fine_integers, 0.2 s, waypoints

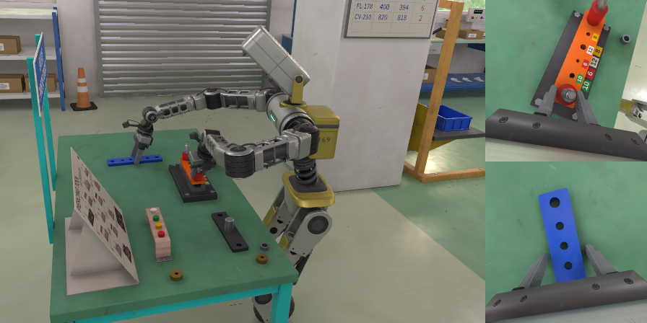R 645 -315 18, 33 8 -94, 23 -97 0, 73. L 388 12 94, 17 -47 -87, -94 -35 0, 35. Base. Camera 505 1632 861, -16 -90 -40, -99 15 6
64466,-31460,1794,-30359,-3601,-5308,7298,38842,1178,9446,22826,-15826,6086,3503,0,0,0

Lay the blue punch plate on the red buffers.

64462,-31403,1607,-30357,-3598,-5309,7298,38837,1201,9320,22842,-15819,6071,0,0,3,3
